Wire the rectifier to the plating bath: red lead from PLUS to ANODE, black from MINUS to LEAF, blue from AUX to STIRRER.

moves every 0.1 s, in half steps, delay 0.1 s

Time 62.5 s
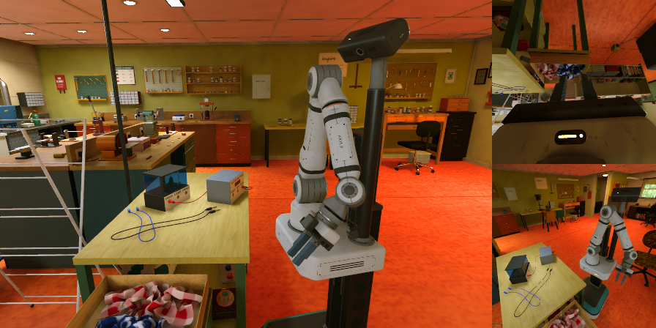C517 R527618406435575489517501401028e563502470

B513496429
B510498437
B510496445
B508496454
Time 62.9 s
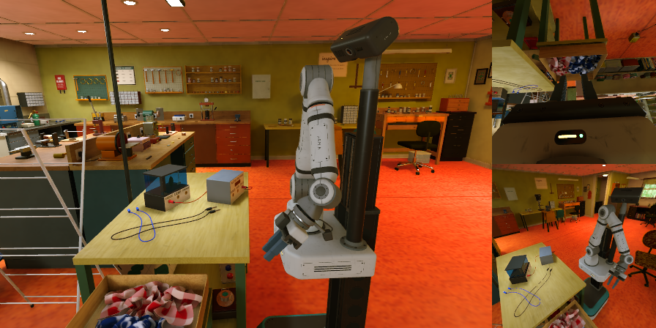C517 R510618413434575500501501400028e554502472

R501500502 B505497462
B504496470
B502496480
R498498501
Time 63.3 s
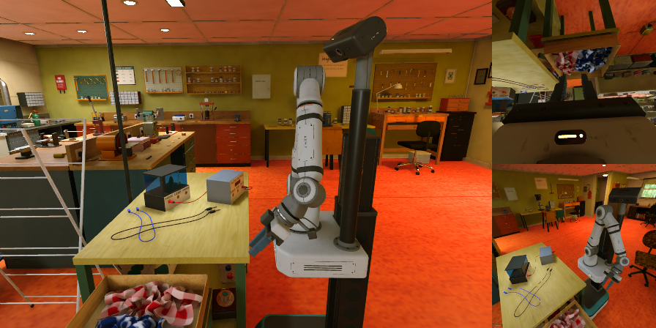C517 R501618418434575504494501400028e549502473

hold
R504498498
hold
hold
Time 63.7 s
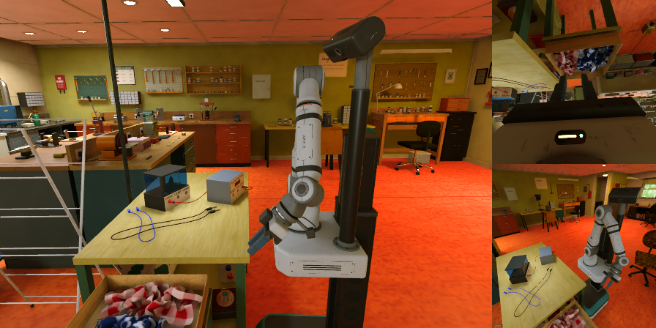C517 R501618419434575505493501400028e549502473

hold
hold
hold
hold
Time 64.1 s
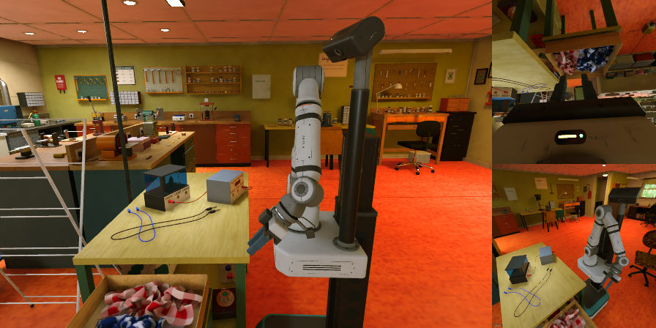C517 R500618419434575505493501400028e549502473

hold
R498500505500502500500 B500500500
R497500512500506500500
R493502523500514500500
R489502534500520500500
R483504545501526502500
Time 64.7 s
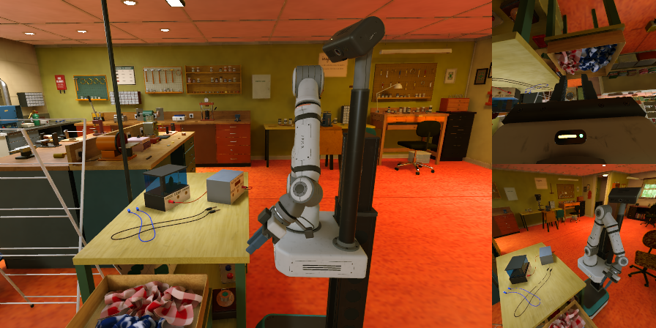C517 R500618421434575508488500401028e549502474

R480504557501530502500
R477506565501536502500
R475506571500540500500
R474506573501542502500
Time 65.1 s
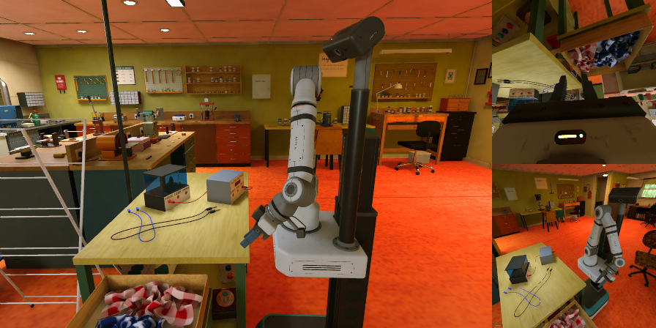C517 R496619432437575521469501405028e547502474

R475506575501542502500
R475506575501542502500
R475506575501542502500
R473506576501542502500
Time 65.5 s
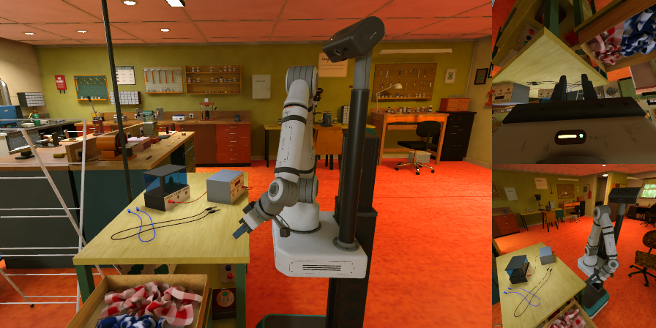C517 R491620446445574539443500418028e544502474

R475506575501542502500
R475506575503542501500
R475506575503542501500
R474506573501542502500
